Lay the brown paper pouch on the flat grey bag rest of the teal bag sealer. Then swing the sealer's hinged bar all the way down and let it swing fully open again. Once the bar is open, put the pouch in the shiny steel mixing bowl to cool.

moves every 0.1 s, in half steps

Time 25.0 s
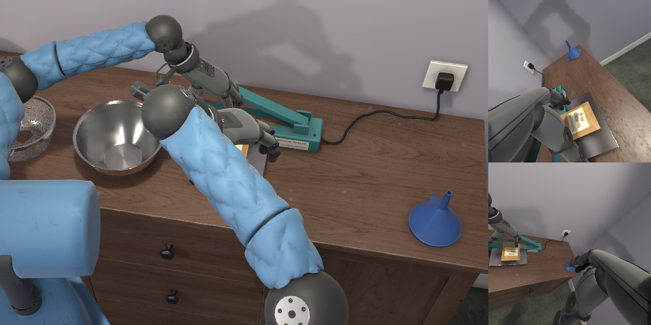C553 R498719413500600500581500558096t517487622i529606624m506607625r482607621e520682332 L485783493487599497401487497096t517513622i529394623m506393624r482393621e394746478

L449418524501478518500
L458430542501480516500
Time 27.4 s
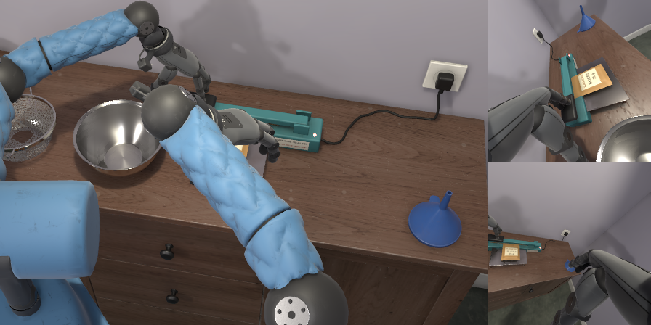C553 R498719413500600500581500558096t517487622i529606624m506607625r482607621e520682332 L469795516478598496404478483096t517513622i529394623m506392624r482393621e389747477

Lm500502501
hold
Lm500502501
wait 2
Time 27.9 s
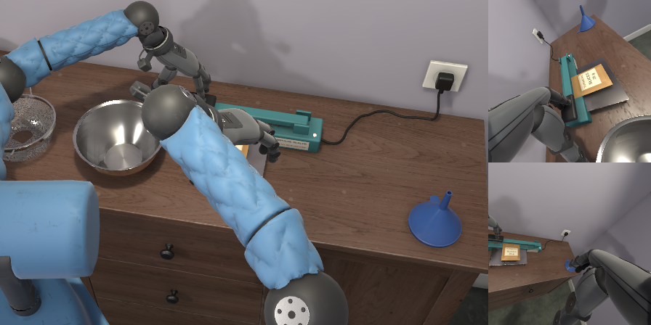C553 R498719413500600500581500558096t517487622i529606624m506607625r482607621e520682332 L469795516479598497404478483096t517513622i529394623m506392624r482393621e389748477

hold
Lm500503501
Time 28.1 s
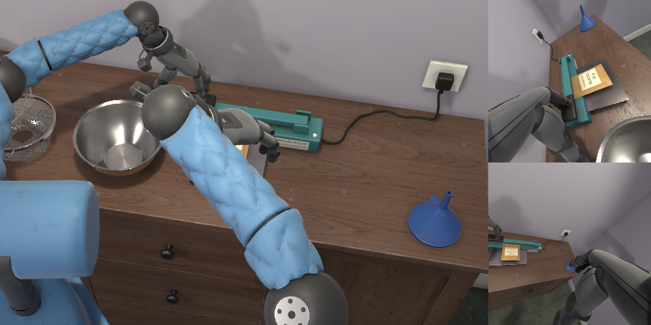C553 R498719413500600500581500558096t517487622i529606624m506607625r482607621e520682332 L469795516479598497404478483096t517513622i529394623m506392624r482393621e389748477

hold
hold
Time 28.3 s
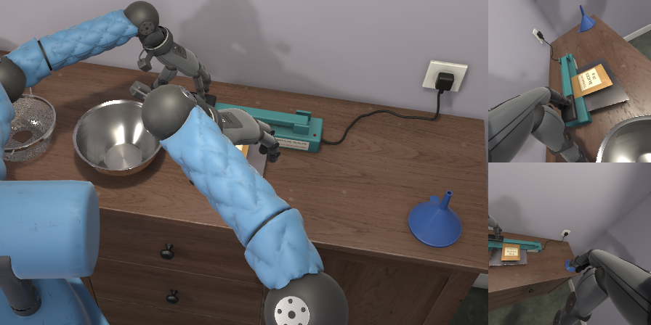C553 R498719413500600500581500558096t517487622i529606624m506607625r482607621e520682332 L469795516479598497404478483096t517513622i529394623m506392624r482393621e389748477

hold
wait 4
L500486498m500503502
